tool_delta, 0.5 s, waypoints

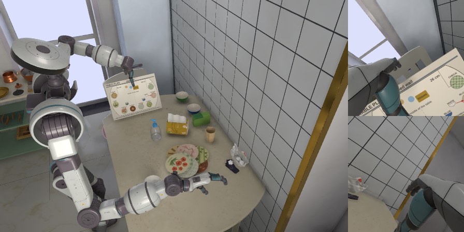R 171 1260 908, 66 75 9, 74 -66 9, 109, tips 21 -7 153, 30 123 154, 6 122 154. L -401 1182 1896, 0 100 0, 35 0 -94, 119, tips 21 44 130, 30 -159 131, 6 -160 132. Base. Camera 1441, -3 64 77, 100 4 0

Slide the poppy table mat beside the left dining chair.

R500500500500500500510t501463477i500536477m500537478 Lt500500500i501500500m500500501 B500500500
